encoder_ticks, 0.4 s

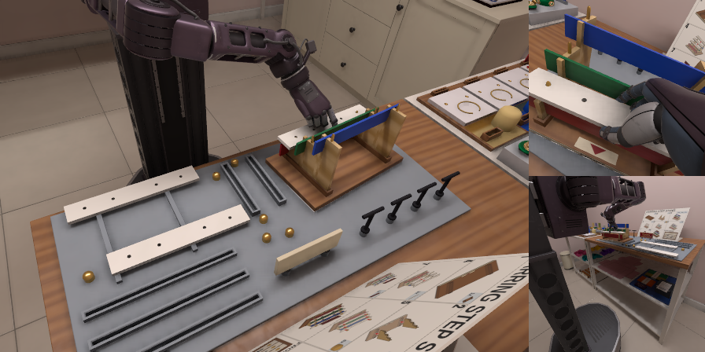R joints 95 1 -106 94 51 -58 114, 489 198 894, -5 39 -92, 100 7 -2, 17, tips 17 30 105, 18 83 105, 5 37 62, -8 34 55, -18 33 50. Torso joints 599. Base. Camera 988 -299 1399, -57 40 -72, 51 86 8
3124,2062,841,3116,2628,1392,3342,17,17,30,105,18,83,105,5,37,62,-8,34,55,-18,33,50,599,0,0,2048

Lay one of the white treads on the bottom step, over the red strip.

3111,2060,836,3114,2613,1395,3349,2,18,36,104,18,78,106,5,37,62,-8,34,56,-18,33,50,599,0,0,2048
